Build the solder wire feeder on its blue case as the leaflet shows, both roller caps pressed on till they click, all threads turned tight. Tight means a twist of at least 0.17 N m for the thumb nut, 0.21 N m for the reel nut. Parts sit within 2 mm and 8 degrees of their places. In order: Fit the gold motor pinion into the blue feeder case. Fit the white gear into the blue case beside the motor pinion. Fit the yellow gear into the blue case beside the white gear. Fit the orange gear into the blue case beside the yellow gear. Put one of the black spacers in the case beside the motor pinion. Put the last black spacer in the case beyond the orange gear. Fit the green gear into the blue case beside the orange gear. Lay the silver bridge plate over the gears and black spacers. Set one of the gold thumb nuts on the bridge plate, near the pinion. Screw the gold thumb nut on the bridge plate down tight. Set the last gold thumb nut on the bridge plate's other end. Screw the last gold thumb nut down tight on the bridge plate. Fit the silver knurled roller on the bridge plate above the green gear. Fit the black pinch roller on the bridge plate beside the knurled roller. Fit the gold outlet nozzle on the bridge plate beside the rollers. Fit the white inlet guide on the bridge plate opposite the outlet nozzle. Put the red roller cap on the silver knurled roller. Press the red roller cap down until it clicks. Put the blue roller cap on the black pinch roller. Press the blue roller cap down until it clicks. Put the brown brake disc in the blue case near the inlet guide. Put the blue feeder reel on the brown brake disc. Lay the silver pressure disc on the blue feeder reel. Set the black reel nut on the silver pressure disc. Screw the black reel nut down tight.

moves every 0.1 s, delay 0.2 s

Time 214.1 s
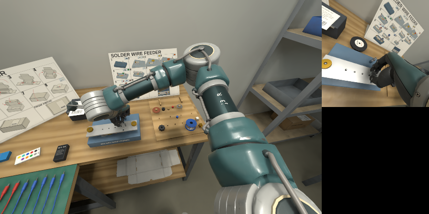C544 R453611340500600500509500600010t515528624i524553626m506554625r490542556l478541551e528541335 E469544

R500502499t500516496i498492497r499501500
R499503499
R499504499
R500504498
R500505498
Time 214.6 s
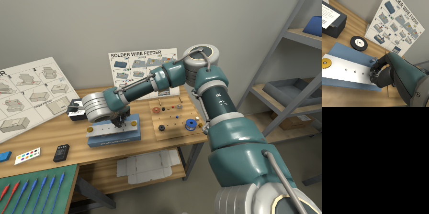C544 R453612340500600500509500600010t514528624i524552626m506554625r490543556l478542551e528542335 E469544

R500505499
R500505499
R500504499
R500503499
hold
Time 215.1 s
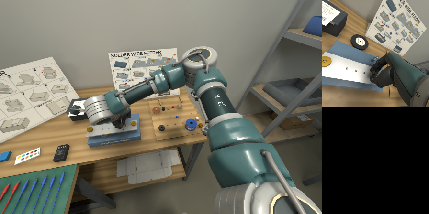C544 R453615340500600499509501600010t514528624i524552626m506554625r489543556l478542551e528543335 E469544

hold
Rt501508498i499497499m500496498
Rt499500500i500499500m500499500
Rt500499500i500501500m500501500
Rt500499500i500502500m500502500
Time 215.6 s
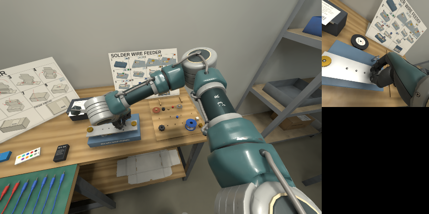C544 R453616340500600500509500600011t514528624i524552626m506554625r489543556l478542551e528544335 E469544

Rt500498500i500503500m500502500
Rt500497500i500503500m500503500
Rt501492500i500514500m500513500r500498503l500499503
Rt502491499i501519499m500515499r501497504
Rt502492499i500518498m500510499r500498506l501498506
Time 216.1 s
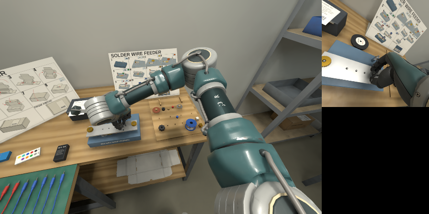C544 R453616340500600500509500600017t513525625i524556625m506558626r489543556l478541551e528544335 E469544

Rt501497500i499512499m500503500r500499505
R499495498t500503500i499501500l500500503
R499486498t500506500i500500501r500500504l501500503
R505480503t500507500i500498501e508486498
R515479512500501500500i500497501e519487498
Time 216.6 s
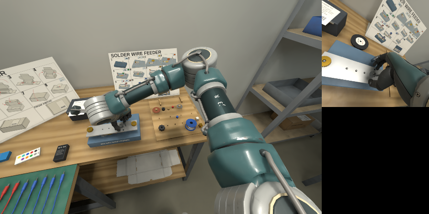C544 R453615340500600500509500600039t515518624i523575624m506570625r490540564l478540558e528544335 E469544

R525486520500502500500e530494499
R533497527500503500500i500496500e537502499
R537506531500504500500t501514497i499494499m500492498r500500498l500500499e539506498
R538511532500504500500t500501500i500498500m501500500r500500499l500499500e537510497
R537514531501504500500l500499500e534511496
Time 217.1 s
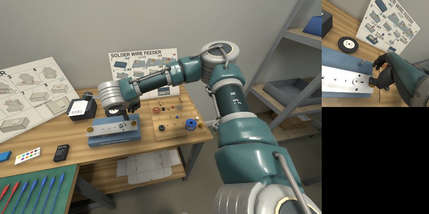C544 R464608350500600500513501599030t515524624i523571625m506569625r490540566l479539560e540539334 E469544

R537516530501504500500m500504501r500500501l500500501e533509494
R537517530501503500500t500497501l500501500
R536517530500503500500
R535517529500504500500t500499500
R534515528501504500500e521509493
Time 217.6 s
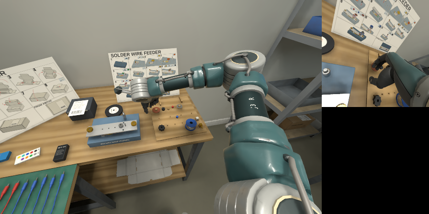C544 R484617367500600500519500598029t515525624i523569625m506569625r490540566l478539560e558544331 E469544

R530513525501503500500e516505494
R524511520501502500500
R518509514501502500500
R512506508
R506503504
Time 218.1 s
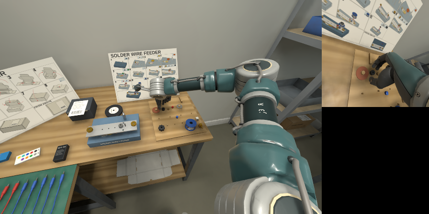C544 R500625381500600500525500597030t515524624i523569625m506569625r490540566l478539560e568549328 E469544

hold
hold
hold
hold
R500508498
R500516498
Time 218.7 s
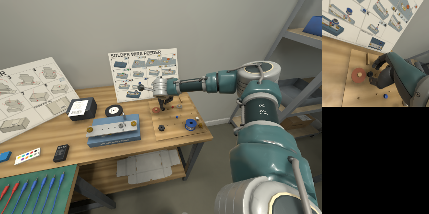C544 R503626383500600500526500597030t515524624i523569625m506569625r490540566l478539560e569550327 E469544

R500516498
R500510499500501499500
R500505499
R500501499500500500500
hold
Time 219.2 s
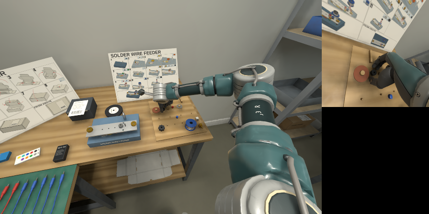C544 R503632383501600500526500596030t515524624i523569625m506569625r490540566l478539560e568552328 E469544

hold
Rt500502500i500497500m500497500
Rt500504500i500495500m500495500
Ri500495500m500495500
Rt500504500i500494500m500495500
Rt500504500i500494500m500495500
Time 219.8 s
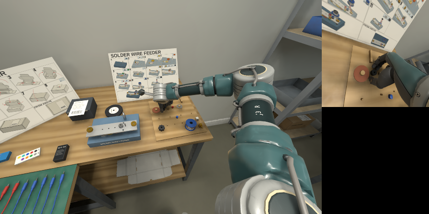C544 R503632383500600500526500597026t515526624i524567626m506567625r490540566l478539560e568552328 E469544

Rt500504500i500494500m500495500
Rt500504500i500494500m500495500
Rt500502500i500494500m500497500
Rt500501500i500496500m500499500
Rt500507498i499496498m500497498r500500499l500500499
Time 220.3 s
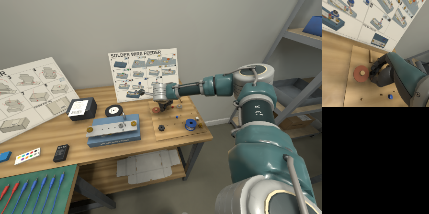C544 R503632383500600500526500597015t515530625i524559626m506560626r490540566l478539560e568552328 E469544

Rt501514496i499494497m500494497r500500497l500500497
Rt502518494i498493496m500492496l501500497
Rr500500497
Rt502514496i499494498m499493497r500500497l501501498
R499498499t501511498i499494499m499494498l501501498
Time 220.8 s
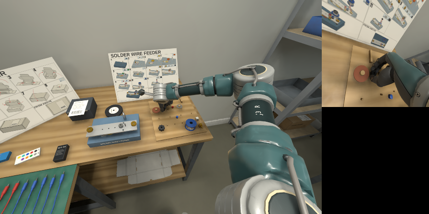C544 R503632383500600500526500597011t515531624i524557625m506559625r490540564l478539557e568552328 E469544

R498490497t501512497r500500497l500500498
R494481493t501511497l500500498e501490499
R484476484500499500500r500501497l500500498
R473475474500497500500l500501498
R466477468500496500500
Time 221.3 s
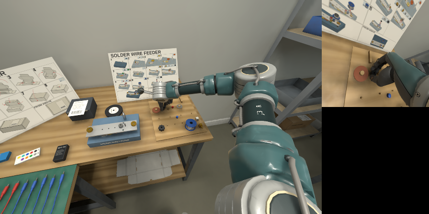C544 R502629382500600500526500597012t515531625i524557626m506559626r490540560l479540554e568550328 E469544

R464479465500496500500t501512496m500493497r500501498l500501498e480491507
R463480464500496500500t501514496i499493498e477487507
R463480463500496500500t501512496i499494497r500501499l500501499
R463480463499496500500t501511497i499494498m500494497r499502499
R462481464499496500500
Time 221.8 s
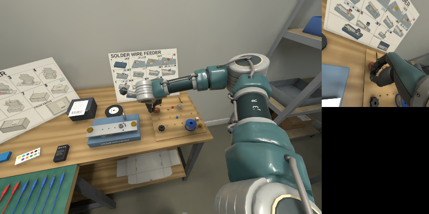C544 R485617366500600500520500598011t515531624i524557626m506559626r490541556l478541551e560545331 E469544

R463485464500495500500t501513496i498494498m499493497e465490505
R465491465500496500500t501512497i498495498m499494498e465492504
R469494470500497500500e469496503
R475498475500497500500e472498501
R484500483m500494497
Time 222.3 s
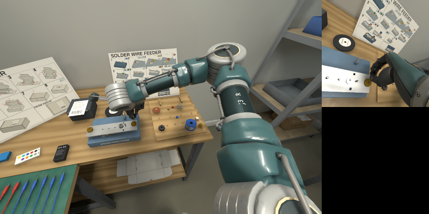C544 R466609347500600500512500599011t515531624i524557626m506559625r489543556l478542551e542540334 E469544

R491502490499499500500
R496502495499499500500
hold
hold
hold
